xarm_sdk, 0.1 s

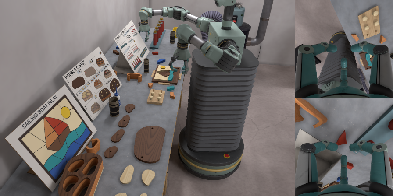R 558 -496 73, 0 0 -100, -100 7 0, 32, tips 0 -25 133, 20 12 132, -20 12 132. L 360 360 225, 0 0 -100, 99 -14 0, 37, tips 0 27 133, 23 -14 133, -23 -13 132. Base. Camera 582 1763 981, -2 -83 -55, -100 2 0
right.set_servo_cartesian([557.5, -496.1, 72.6, 179.9, -0.3, -93.9])
right.set_gripper_position(190)
right.move_thumb(0.0, -25.0, 132.5)
right.move_index(20.1, 11.8, 132.1)
right.move_middle(-20.1, 11.8, 131.9)
left.set_servo_cartesian([359.9, 360.4, 224.9, -179.7, 0.0, 82.0])
left.set_gripper_position(224)
left.move_thumb(0.0, 27.3, 132.8)
left.move_index(22.8, -13.5, 132.7)
left.move_middle(-22.9, -12.9, 132.4)
base.move(0.0, 0.0, 0.0)

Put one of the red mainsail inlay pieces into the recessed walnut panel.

right.set_servo_cartesian([557.6, -495.5, 45.7, 180.1, -0.2, -94.3])
right.set_gripper_position(192)
right.move_thumb(0.0, -24.1, 132.1)
right.move_index(20.9, 11.7, 132.9)
right.move_middle(-20.5, 11.8, 131.8)
left.set_servo_cartesian([359.7, 360.4, 225.0, -179.7, 0.0, 82.0])
left.set_gripper_position(227)
left.move_thumb(0.0, 26.7, 132.8)
left.move_index(22.9, -13.7, 132.6)
left.move_middle(-23.1, -13.0, 132.3)
base.move(0.1, -0.1, 0.0)
